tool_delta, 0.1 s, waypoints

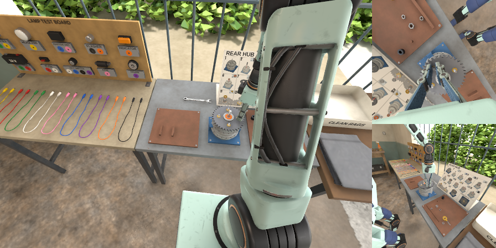R 251 576 450, -1 100 0, -50 0 -87, 12. Base. Camera 710, 0 82 57, 100 0 0

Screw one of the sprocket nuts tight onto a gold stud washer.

R498503501500500556497 B500500500
